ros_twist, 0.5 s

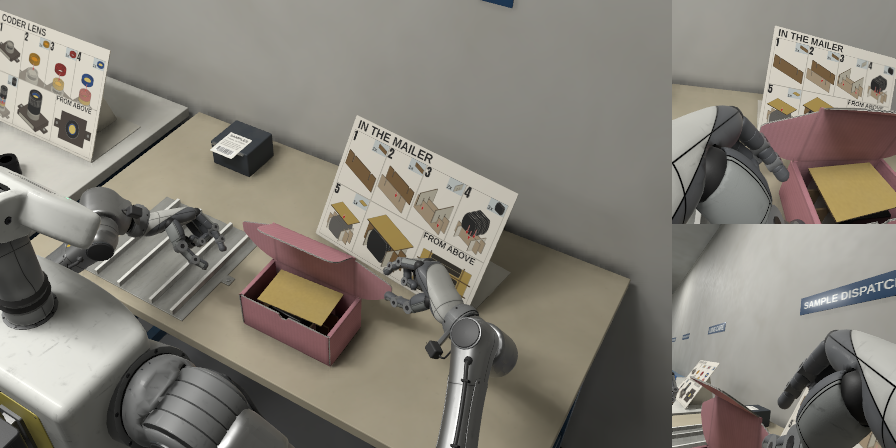R 562 -253 236, 7 84 -55, 61 39 69, 15, tips 15 29 134, 16 73 135, 7 47 80, -11 43 71. L 502 121 168, 1 -75 -66, -100 -2 1, 25, tips 14 -21 134, 16 -77 136, 7 -47 80, -11 -43 71. Base. Camera -270 -674 1257, 61 39 -68, 53 -85 -1

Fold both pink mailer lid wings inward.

right_twist: {linear: {x: 0.073, y: 0.004, z: -0.072}, angular: {x: 0.17, y: 1.11, z: -0.48}}
right_gripper: {position: 0.016}
right_thumb: {thumb_x: 0.000, thumb_y: 0.000, thumb_z: 0.000}
right_index: {index_x: 0.000, index_y: 0.000, index_z: 0.000}
right_middle: {middle_x: 0.000, middle_y: 0.000, middle_z: 0.000}
right_ring: {ring_x: 0.000, ring_y: 0.000, ring_z: 0.000}
left_twist: {linear: {x: 0.173, y: 0.056, z: 0.019}, angular: {x: -0.53, y: -0.03, z: -0.03}}
left_gripper: {position: 0.016}
left_thumb: {thumb_x: 0.004, thumb_y: -0.011, thumb_z: 0.002}
left_index: {index_x: 0.000, index_y: 0.002, index_z: 0.000}
left_middle: {middle_x: 0.000, middle_y: 0.000, middle_z: 0.000}
left_ring: {ring_x: 0.000, ring_y: 0.000, ring_z: 0.000}
cmd_vel: {linear: {x: 0.000, y: 0.000}, angular: {z: 0.000}}
